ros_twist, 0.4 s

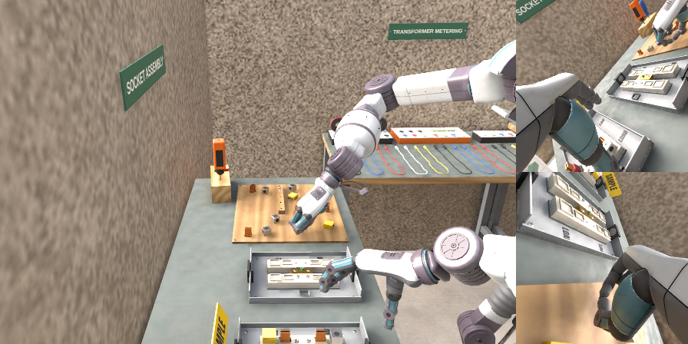R 676 -83 875, 35 -18 -92, 60 80 7, 0, tips 24 45 133, 28 67 135, 9 54 87. L 557 345 971, 32 -4 -95, -84 45 -30, 119, tips 21 14 152, 30 -130 154, 6 -130 154. Base. Camera 698 1068 1592, 9 -91 -41, -100 -9 -1

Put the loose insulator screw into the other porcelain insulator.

right_twist: {linear: {x: -0.002, y: 0.037, z: 0.083}, angular: {x: 0.34, y: 0.51, z: 0.00}}
right_gripper: {position: 0.000}
right_thumb: {thumb_x: 0.000, thumb_y: 0.000, thumb_z: 0.000}
right_index: {index_x: 0.000, index_y: 0.000, index_z: 0.000}
right_middle: {middle_x: 0.000, middle_y: 0.000, middle_z: 0.000}
left_twist: {linear: {x: 0.000, y: 0.000, z: 0.000}, angular: {x: 0.00, y: 0.00, z: 0.00}}
left_gripper: {position: 0.119}
left_thumb: {thumb_x: 0.000, thumb_y: 0.000, thumb_z: 0.000}
left_index: {index_x: 0.000, index_y: 0.000, index_z: 0.000}
left_middle: {middle_x: 0.000, middle_y: 0.000, middle_z: 0.000}
cmd_vel: {linear: {x: 0.000, y: 0.000}, angular: {z: 0.000}}
